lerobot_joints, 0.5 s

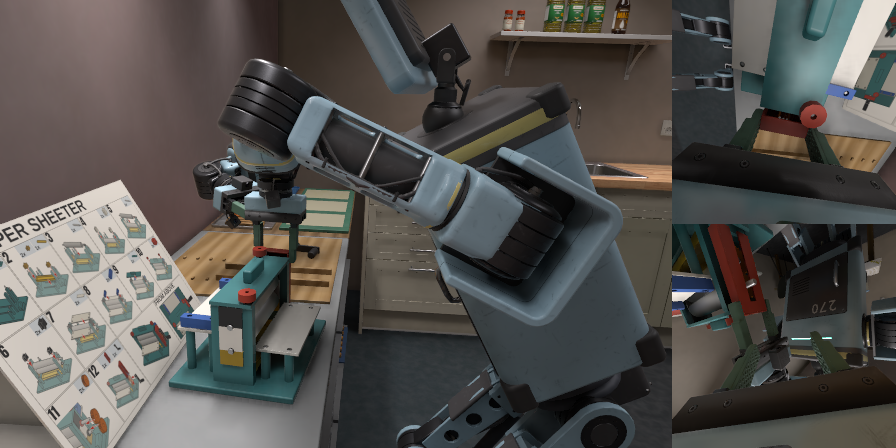R joints 127 32 -113 73 -3 101 71, 451 -120 215, -79 58 -20, -59 -81 0, 71. L joints 145 5 -108 99 -66 72 -10, 421 -40 152, 0 0 -100, 99 -10 0, 57. Torso joints 377. Base. Camera 256 834 471, 5 -96 -27, -100 -6 3
{"right_j1.pos": 127.0, "right_j2.pos": 31.6, "right_j3.pos": -113.5, "right_j4.pos": 73.5, "right_j5.pos": -3.1, "right_j6.pos": 101.0, "right_j7.pos": 70.8, "right_grip.pos": 65, "left_j1.pos": 144.7, "left_j2.pos": 5.2, "left_j3.pos": -107.9, "left_j4.pos": 99.2, "left_j5.pos": -66.0, "left_j6.pos": 72.0, "left_j7.pos": -9.8, "left_grip.pos": 52, "t1.pos": 377.1, "forward.pos": 0.0, "left.pos": 0.0, "turn_left.pos": 0.0}

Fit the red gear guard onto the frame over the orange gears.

{"right_j1.pos": 127.0, "right_j2.pos": 31.6, "right_j3.pos": -113.5, "right_j4.pos": 73.5, "right_j5.pos": -3.1, "right_j6.pos": 100.9, "right_j7.pos": 70.8, "right_grip.pos": 65, "left_j1.pos": 143.0, "left_j2.pos": 4.8, "left_j3.pos": -109.3, "left_j4.pos": 99.8, "left_j5.pos": -68.0, "left_j6.pos": 70.3, "left_j7.pos": -9.0, "left_grip.pos": 49, "t1.pos": 377.1, "forward.pos": 0.0, "left.pos": -0.1, "turn_left.pos": 0.0}
